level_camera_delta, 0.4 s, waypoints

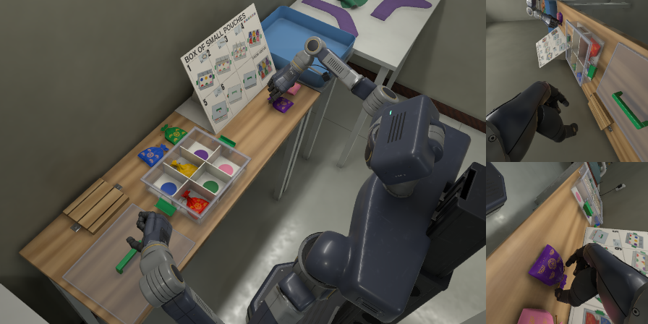R 217 1060 1129, -27 94 22, -62 0 -79, 32, tips 15 14 124, 15 79 125, 6 43 74, -10 40 66, -22 39 60. L -178 893 451, -72 58 38, -47 0 -88, 24, tips 15 -20 124, 15 -74 126, 6 -43 74, -10 -40 66, -21 -39 60. Base. Camera 1086, 7 79 60, 100 -9 0

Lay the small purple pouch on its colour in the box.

R500511499500500500499t500500500i500500500m500500500r500500500l501500500 L500500500500500500499t500500500i500500500m500500500r500500500l500500500 B500500500
